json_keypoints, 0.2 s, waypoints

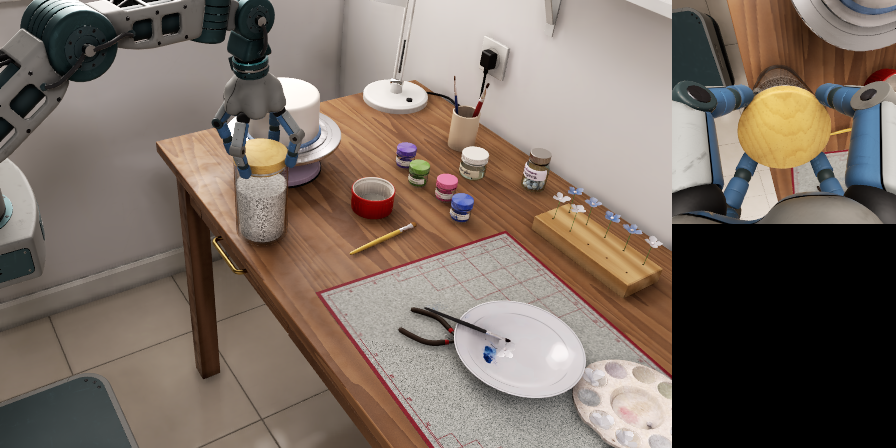R 554 -64 178, 7 -1 -100, 60 -79 5, 95, tips 0 -56 157, 57 0 158, 0 59 157, -57 0 157. Camera 70 -1049 851, 44 66 -60, 85 -52 5
{"arm": {"points": [544.8, -62.5, 297.9, 518.7, -17.7, 175.2, 588.5, -109.5, 181.2], "thumb": [0.0, -55.5, 157.0], "index": [57.3, 0.0, 157.9], "middle": [0.0, 59.0, 157.4], "ring": [-57.3, 0.0, 157.3]}}

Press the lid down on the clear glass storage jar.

{"arm": {"points": [544.8, -62.6, 296.6, 514.0, -11.5, 173.5, 593.2, -115.7, 180.2], "thumb": [0.0, -66.5, 157.0], "index": [66.3, 0.0, 157.9], "middle": [0.0, 68.0, 157.4], "ring": [-66.3, 0.0, 157.3]}}
